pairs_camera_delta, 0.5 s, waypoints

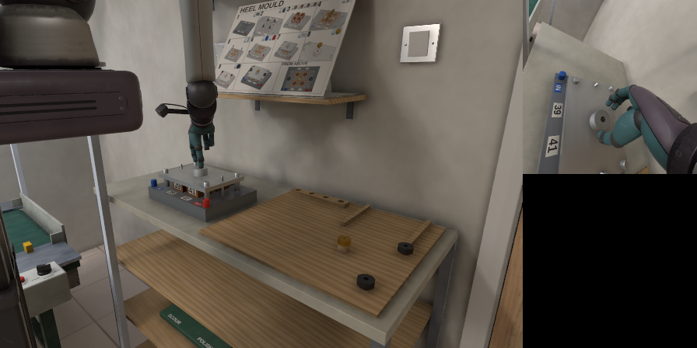R -186 -41 999, 6 94 33, -31 -30 90, 53, tips 15 13 124, 24 80 125, 6 81 125, -10 40 66, -22 39 59. Base. Camera 380, -1 -96 -29

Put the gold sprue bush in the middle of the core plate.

position x=+26 y=-4 z=-26 rotation rx=+0.1 ry=+4.0 rz=+1.8 grip=-10 thumb thumb_x=+0 thumb_y=+5 thumb_z=+0 index index_x=+0 index_y=-5 index_z=+0 middle middle_x=+0 middle_y=-5 middle_z=+0 ring ring_x=+0 ring_y=+0 ring_z=+0 little little_x=+0 little_y=+0 little_z=+0 | base forward=+0 left=+0 turn_left=+0.0
